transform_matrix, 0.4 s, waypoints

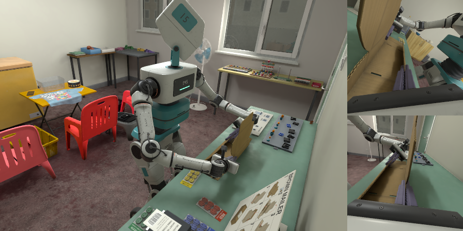R 496 7 827, -1 94 -33, 100 1 -1, 3. L 388 180 819, -26 -91 -31, -77 0 64, 3. Base. Camera 764 -951 1520, -52 73 -44, 80 60 5
right matrix: 0.009 1.000 -0.011 0.496 0.332 0.008 0.943 0.007 0.943 -0.012 -0.332 0.827; gripper: 0.003
left matrix: 0.584 -0.769 -0.260 0.388 -0.407 0.001 -0.914 0.180 0.703 0.639 -0.312 0.819; gripper: 0.003
base: 0.000 0.000 0.000

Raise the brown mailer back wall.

right matrix: -0.008 1.000 -0.024 0.554 0.335 0.025 0.942 0.008 0.942 0.000 -0.335 0.828; gripper: 0.000
left matrix: 0.599 -0.764 -0.241 0.442 -0.391 -0.016 -0.920 0.181 0.699 0.646 -0.308 0.820; gripper: 0.016
